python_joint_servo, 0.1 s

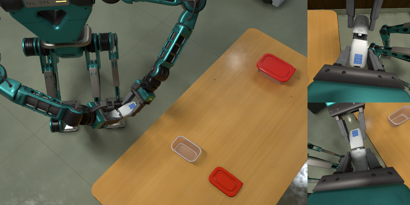R joints 71 -4 -108 62 -50 46 -72, 363 187 162, -37 61 -70, 89 44 -9, 46. L joints 29 82 -78 115 -62 17 -74, 323 253 138, 31 -63 -71, -90 -44 0, 51. Torso joints 7. Camera 1059 308 1367, -52 3 -85, 8 100 -1
right.servo_j([1.247, -0.064, -1.883, 1.090, -0.880, 0.811, -1.253])
right.gripper.move(0.046)
left.servo_j([0.513, 1.437, -1.358, 2.001, -1.076, 0.290, -1.299])
left.gripper.move(0.051)
torso.move(0.007)

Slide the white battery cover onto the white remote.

right.servo_j([1.233, -0.080, -1.880, 1.050, -0.868, 0.843, -1.264])
right.gripper.move(0.037)
left.servo_j([0.511, 1.437, -1.356, 2.001, -1.071, 0.290, -1.305])
left.gripper.move(0.041)
